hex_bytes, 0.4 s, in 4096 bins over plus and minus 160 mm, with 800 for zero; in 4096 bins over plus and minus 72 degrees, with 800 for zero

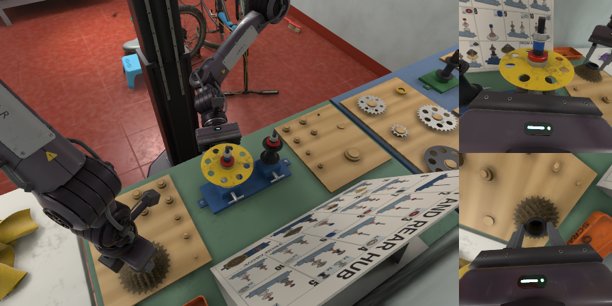R -192 595 168, 0 100 0, 88 0 -48, 47. L -4 554 368, 24 21 -95, -97 0 -25, 24. Base. Camera 653, 0 80 61, 100 0 0

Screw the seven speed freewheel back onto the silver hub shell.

80380A7E9803807800B22800800800800800800FF7800800800
